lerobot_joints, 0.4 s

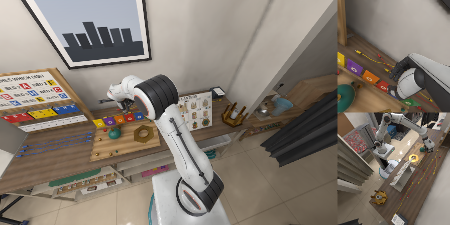R joints -29 33 90 -41 36 44, 695 305 939, -7 0 -100, 100 -2 -7, 22, tips 22 44 177, 34 88 178, 9 88 178, -14 57 94, -30 55 85. Torso joints 531. Base. Head -15 48. Camera 18 138 1596, 65 -17 -74, -26 -97 0
{"j1.pos": -28.8, "j2.pos": 32.6, "j3.pos": 90.2, "j4.pos": -40.7, "j5.pos": 36.4, "j6.pos": 43.7, "grip.pos": 16, "thumb_x.pos": 21.5, "thumb_y.pos": 44.4, "thumb_z.pos": 176.5, "index_x.pos": 33.8, "index_y.pos": 87.7, "index_z.pos": 178.0, "middle_x.pos": 9.2, "middle_y.pos": 88.5, "middle_z.pos": 177.9, "ring_x.pos": -14.0, "ring_y.pos": 57.0, "ring_z.pos": 93.7, "little_x.pos": -30.0, "little_y.pos": 55.5, "little_z.pos": 84.5, "t1.pos": 531.4, "forward.pos": 0.0, "left.pos": 0.0, "turn_left.pos": 0.0, "pan.pos": -14.9, "tilt.pos": 47.9}

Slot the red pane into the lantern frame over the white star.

{"j1.pos": -28.5, "j2.pos": 32.6, "j3.pos": 90.3, "j4.pos": -40.3, "j5.pos": 35.8, "j6.pos": 43.6, "grip.pos": 16, "thumb_x.pos": 21.6, "thumb_y.pos": 44.6, "thumb_z.pos": 176.1, "index_x.pos": 33.5, "index_y.pos": 87.3, "index_z.pos": 177.4, "middle_x.pos": 9.2, "middle_y.pos": 87.9, "middle_z.pos": 178.5, "ring_x.pos": -14.1, "ring_y.pos": 56.6, "ring_z.pos": 93.8, "little_x.pos": -29.5, "little_y.pos": 55.5, "little_z.pos": 84.3, "t1.pos": 531.4, "forward.pos": 0.0, "left.pos": 0.0, "turn_left.pos": 0.0, "pan.pos": -15.0, "tilt.pos": 47.9}
